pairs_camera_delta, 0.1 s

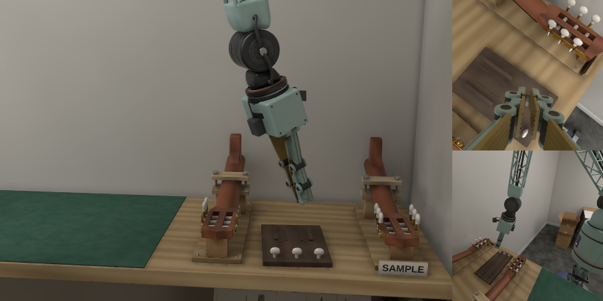R 168 92 1354, 33 88 34, 43 18 -89, 8. Camera 513, 1 -98 -20

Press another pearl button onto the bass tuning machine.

position x=-25 y=-5 z=+1 rotation rx=+0.0 ry=-7.1 rz=-0.4 grip=-8
